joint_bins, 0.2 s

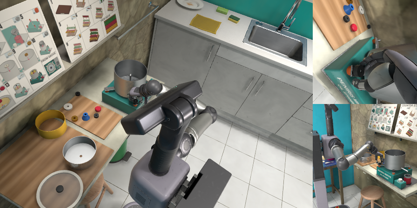R joints 144 106 49 132 -115 -77 10, 405 -334 120, 3 -29 -96, 97 23 -4, 32, tips 12 17 104, 20 62 105, 5 61 105, -8 34 55. Torso joints 754. Base. Camera -66 347 1020, 31 -60 -74, -79 -60 16

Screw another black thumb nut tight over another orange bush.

128 128 129 128 129 127 128 127 128 125 128 128 132 128 128 131 128 128 128 128 128 128 128 128
